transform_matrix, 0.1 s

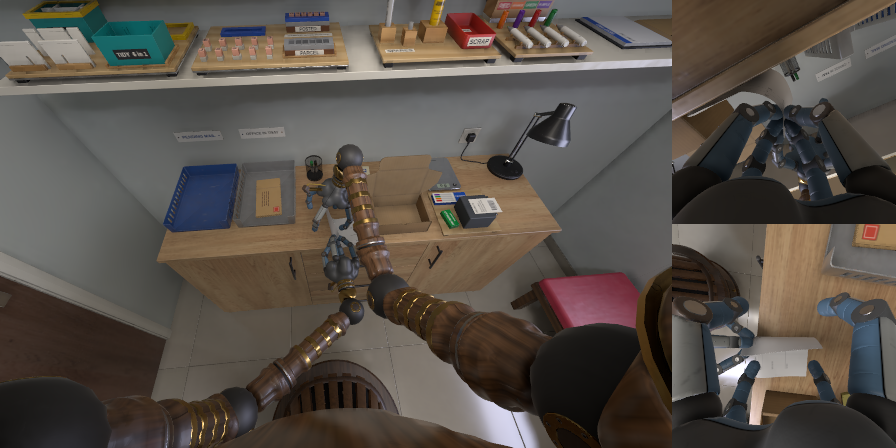R 705 -21 951, -4 28 -96, 80 -57 -20, 130, tips 0 -76 179, 73 0 179, 0 73 179, -73 0 179. L 631 -50 889, 99 10 -4, -11 94 -33, 5, tips 0 13 178, 13 -1 179, 1 -12 178, -13 1 178. Base. Head -5 55. Camera 107 -6 1755, 57 -5 -82, -9 -100 0
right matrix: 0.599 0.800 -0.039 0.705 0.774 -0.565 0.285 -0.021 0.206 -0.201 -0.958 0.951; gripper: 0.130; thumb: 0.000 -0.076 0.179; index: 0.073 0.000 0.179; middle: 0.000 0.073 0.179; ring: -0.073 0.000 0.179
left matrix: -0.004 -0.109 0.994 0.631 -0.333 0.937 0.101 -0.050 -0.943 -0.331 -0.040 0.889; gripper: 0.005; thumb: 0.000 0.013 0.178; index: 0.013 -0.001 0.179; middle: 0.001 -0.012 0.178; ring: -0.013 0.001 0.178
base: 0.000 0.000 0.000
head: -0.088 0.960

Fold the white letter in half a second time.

right matrix: 0.592 0.805 -0.042 0.706 0.783 -0.563 0.265 -0.021 0.190 -0.190 -0.963 0.951; gripper: 0.127; thumb: 0.000 -0.075 0.179; index: 0.070 0.000 0.179; middle: 0.000 0.070 0.179; ring: -0.070 0.000 0.179
left matrix: -0.122 -0.032 0.992 0.634 -0.095 0.995 0.020 -0.052 -0.988 -0.092 -0.124 0.881; gripper: 0.000; thumb: 0.000 0.010 0.177; index: 0.009 0.000 0.176; middle: 0.000 -0.009 0.176; ring: -0.009 0.000 0.176
